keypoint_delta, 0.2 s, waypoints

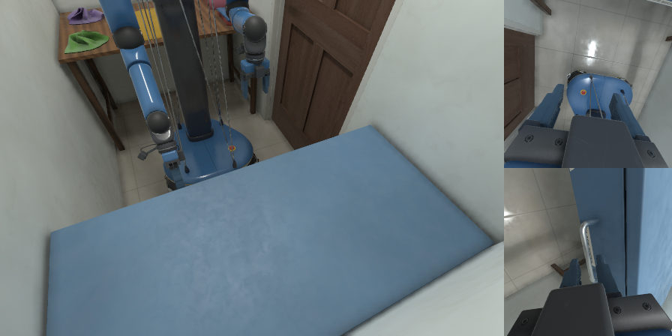R -241 744 492, 27 76 -59, 32 -65 -69, 28. L 27 582 816, 4 99 -10, -91 0 -41, 76. Base. Camera 1444, 2 79 61, 100 -2 0

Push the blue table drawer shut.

R494487515495506508502492493 L500500500 B500500500
